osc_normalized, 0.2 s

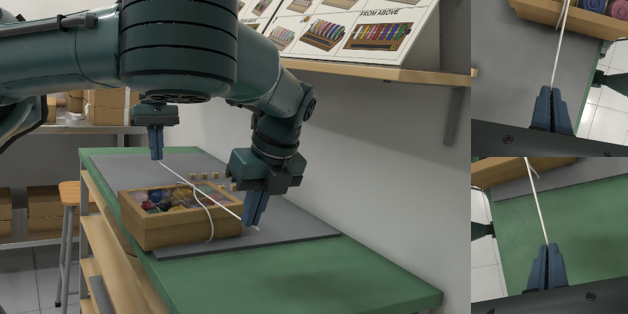R 452 -229 117, -1 32 -95, 100 3 0, 2. L 427 203 117, 1 -31 -95, -100 -4 0, 2. Base. Camera 106 -809 369, 46 86 -22, 89 -45 9

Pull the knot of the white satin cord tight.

[0.000, -0.020, -0.018, 0.000, 0.000, 0.000, 0.94, -0.002, 0.021, -0.020, 0.000, 0.000, 0.000, 0.92, 0.000, 0.000, 0.000]
